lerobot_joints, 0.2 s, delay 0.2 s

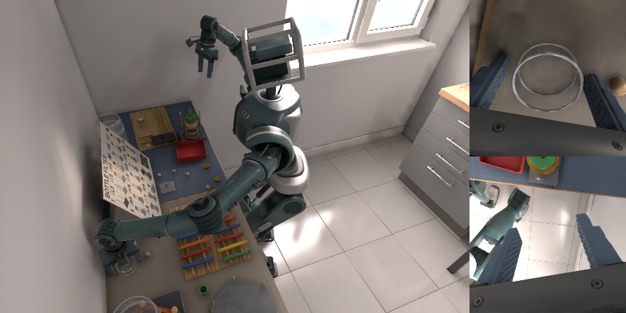R joints 118 72 -68 121 -57 115 21, 301 -288 340, 14 11 -98, 64 -77 0, 60. L joints 92 56 -112 61 -79 73 -56, 527 481 14, 0 0 -100, -86 -51 0, 82. Torso joints 331. Base. Camera 166 943 979, -1 -72 -69, -100 -1 2
{"right_j1.pos": 117.8, "right_j2.pos": 71.9, "right_j3.pos": -68.2, "right_j4.pos": 120.7, "right_j5.pos": -56.9, "right_j6.pos": 114.8, "right_j7.pos": 20.5, "right_grip.pos": 54, "left_j1.pos": 92.2, "left_j2.pos": 56.1, "left_j3.pos": -112.0, "left_j4.pos": 60.8, "left_j5.pos": -78.6, "left_j6.pos": 73.0, "left_j7.pos": -56.4, "left_grip.pos": 75, "t1.pos": 331.4, "forward.pos": 0.0, "left.pos": 0.0, "turn_left.pos": 0.0}

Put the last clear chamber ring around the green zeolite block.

{"right_j1.pos": 117.8, "right_j2.pos": 71.9, "right_j3.pos": -68.2, "right_j4.pos": 120.7, "right_j5.pos": -56.9, "right_j6.pos": 114.8, "right_j7.pos": 20.5, "right_grip.pos": 54, "left_j1.pos": 92.1, "left_j2.pos": 56.1, "left_j3.pos": -112.0, "left_j4.pos": 60.7, "left_j5.pos": -78.6, "left_j6.pos": 73.0, "left_j7.pos": -56.5, "left_grip.pos": 53, "t1.pos": 331.4, "forward.pos": 0.0, "left.pos": -0.2, "turn_left.pos": 0.0}
